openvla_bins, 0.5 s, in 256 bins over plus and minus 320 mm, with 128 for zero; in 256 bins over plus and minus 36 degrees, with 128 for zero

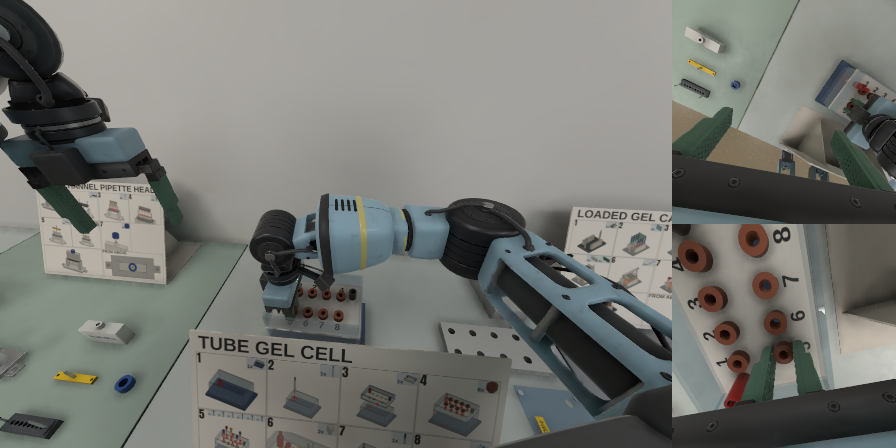R -97 187 493, 1 79 61, -12 60 -79, 21. L -302 -7 330, 0 80 60, 99 -10 13, 110. Base. Camera 1406, 0 -80 -60

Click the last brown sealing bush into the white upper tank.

128 128 128 128 128 128 83 116 127 133 128 128 128 255 128 128 128
